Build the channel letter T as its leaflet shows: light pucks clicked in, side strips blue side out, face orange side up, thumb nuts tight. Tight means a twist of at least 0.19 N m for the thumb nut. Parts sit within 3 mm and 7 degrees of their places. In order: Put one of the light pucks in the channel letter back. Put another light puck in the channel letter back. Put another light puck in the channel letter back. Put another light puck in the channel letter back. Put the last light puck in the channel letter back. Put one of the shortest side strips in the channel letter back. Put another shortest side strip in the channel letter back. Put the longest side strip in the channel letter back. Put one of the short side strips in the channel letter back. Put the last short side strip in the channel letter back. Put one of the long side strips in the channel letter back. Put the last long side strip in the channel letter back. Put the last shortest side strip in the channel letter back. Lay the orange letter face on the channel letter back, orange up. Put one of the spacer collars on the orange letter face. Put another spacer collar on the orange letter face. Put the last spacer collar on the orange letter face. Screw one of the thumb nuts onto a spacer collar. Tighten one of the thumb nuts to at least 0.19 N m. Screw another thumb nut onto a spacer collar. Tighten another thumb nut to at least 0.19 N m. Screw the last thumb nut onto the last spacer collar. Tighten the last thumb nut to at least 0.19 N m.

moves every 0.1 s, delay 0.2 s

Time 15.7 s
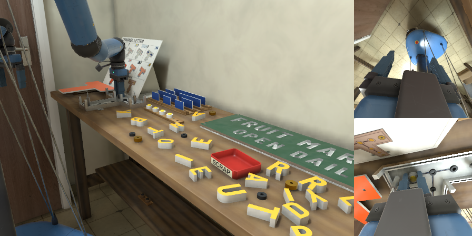C519 R434587594500600500559500419024e424520515 L332566552500600500595500468094e307520478

hold
hold
R500493500
R500484500
R501472499
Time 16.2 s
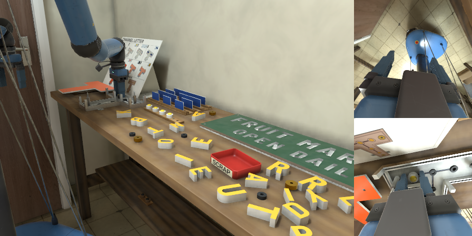C519 R434586594500600500559500419034e424519515 L332566552500600500595500468094e307520478

R503464495
R512469485
R522480473
R530490462
R536497455499500500503
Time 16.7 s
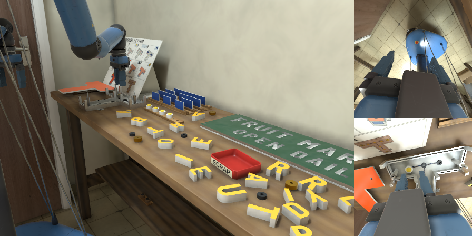C519 R439571588500600500559500419034e425522509 L332566552500600500595500468094e307520477

R538501452
R538502452 L500500500
R538501452
R538501452
R538501452
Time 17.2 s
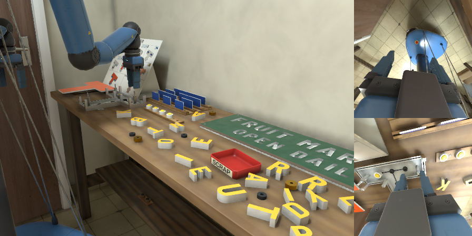C519 R461570560500600500559500419037e427528491 L332566552500600500595500468094e307520477

R538501452
R539501452
R539501452
R538502452
R537503454
